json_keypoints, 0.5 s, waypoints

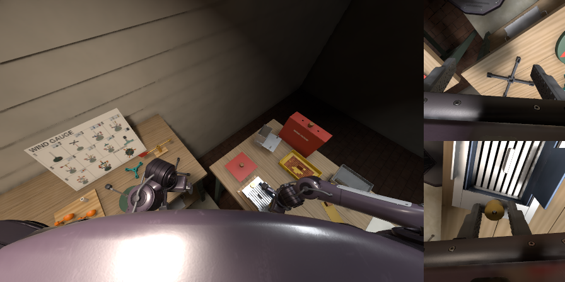R 246 -292 72, 0 0 -100, 86 -51 0, 37. L 269 148 234, 0 0 -100, 0 100 0, 110. Base. Camera 122 -1 843, 54 1 -84, 1 -100 0
{"right": {"points": [246.1, -291.8, 191.8, 220.9, -277.4, 71.9, 270.2, -306.4, 71.7]}, "left": {"points": [269.6, 147.6, 353.7, 269.4, 212.7, 233.8, 269.3, 82.7, 233.7]}, "base": [0.0, 0.0, 0.000]}

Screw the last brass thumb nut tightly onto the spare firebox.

{"right": {"points": [246.3, -291.6, 192.1, 227.8, -293.9, 72.2, 263.7, -289.8, 72.1]}, "left": {"points": [269.4, 147.6, 353.8, 269.2, 212.6, 233.8, 269.1, 82.6, 233.8]}, "base": [0.4, 0.1, 0.001]}
